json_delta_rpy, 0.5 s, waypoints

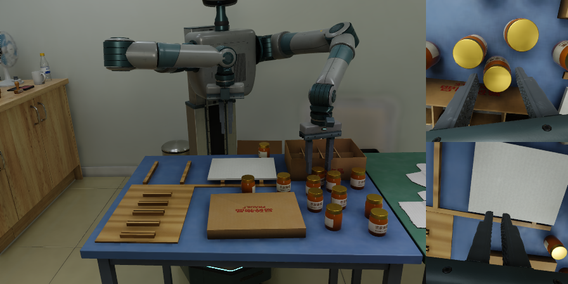R 464 -198 186, -1 0 -100, 48 88 -1, 14. L 682 41 62, -1 0 -100, -24 -97 0, 58. Base. Camera 1588 -747 603, -86 38 -35, 42 91 -5

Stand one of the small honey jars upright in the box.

{"right": {"position": {"x": -0.2, "y": -0.1, "z": 0.1}}, "left": {"position": {"x": -0.4, "y": -0.4, "z": -0.6}, "rotation": {"roll": 0.3, "pitch": -0.4, "yaw": 0.0}, "grip": 0.24}, "base": {"forward": 0.0, "left": 0.1, "turn_left": 0.0}}
